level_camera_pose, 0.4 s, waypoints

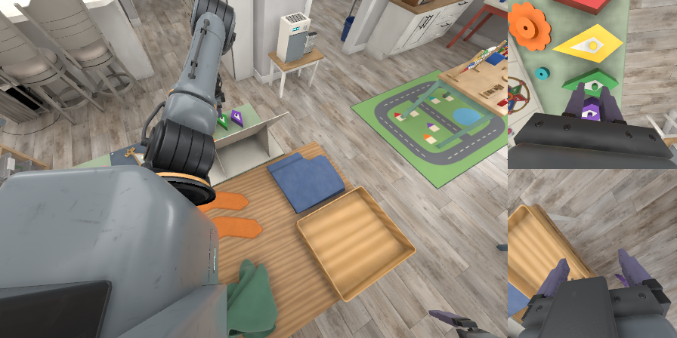R 479 560 -188, 14 99 3, 5 2 -100, 94. L -193 695 707, 0 100 0, -20 0 98, 30. Base. Head 86 63. Camera 781, 0 89 45, 100 0 0
R620640203514599503505502400094 L452674427500600500480500598030 B500500500 E500500

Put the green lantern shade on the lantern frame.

L453674429500600501480499598030
